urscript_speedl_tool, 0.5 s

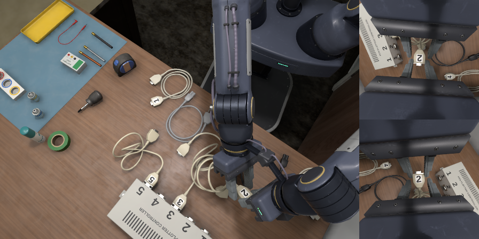R 150 642 53, 18 73 -66, -82 -26 -51, 43. L 168 633 30, -31 95 1, 82 26 50, 30. Camera 771, 0 94 34, 100 0 0

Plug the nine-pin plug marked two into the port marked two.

speedl(in_tool([0.001, 0.000, 0.003, 0.00, 0.00, 0.00]), a=5) # right
rq_move(207) # right
speedl(in_tool([0.000, 0.000, 0.000, 0.00, 0.00, 0.00]), a=5) # left
rq_move(206) # left
